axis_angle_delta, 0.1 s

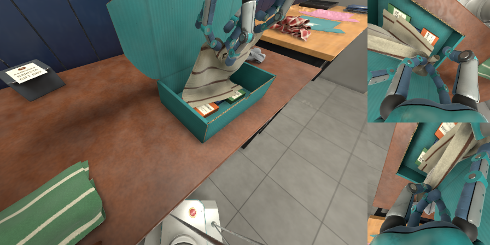R 502 -172 200, 9 7 -99, 87 47 11, 1, tips 0 -2 118, 96 0 109, 0 12 123, 16 0 91. L 415 -66 194, 7 7 -100, -92 -37 -9, 120, tips 0 43 123, 13 0 123, 0 -90 113, 0 0 117. Base. Head 0 52. Camera 152 0 292, 61 0 -79, 0 -100 0

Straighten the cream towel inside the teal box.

right position: -0.6 -0.4 2.4; rotation: 0.57 -0.82 0.00 1.8; gripper: 0.0; thumb: 0.0 0.5 -0.3; index: 0.1 0.0 -0.1; middle: 0.0 -0.7 -0.3; ring: 0.0 0.0 0.0
left position: -0.6 -0.4 2.4; rotation: 0.72 -0.69 0.00 2.1; gripper: 12.1; thumb: 0.0 -0.1 0.0; index: -0.8 0.0 -0.4; middle: 0.0 0.0 0.0; ring: 0.5 0.0 -0.3
base: 0.0 0.0 0.0
